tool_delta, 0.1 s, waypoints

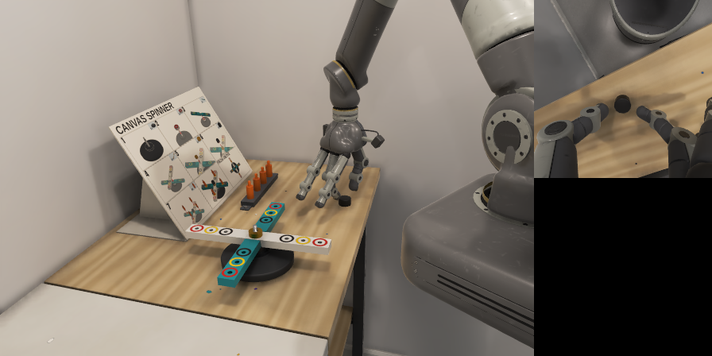R 166 460 1009, 0 100 0, -75 0 -66, 44, tips 0 -35 176, 30 125 157, 0 32 178, -30 125 157. Base. Camera 508, -2 39 92, 100 6 0

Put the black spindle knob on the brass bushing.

R501500514500500501501t500500500i500500500m500500500r500499500
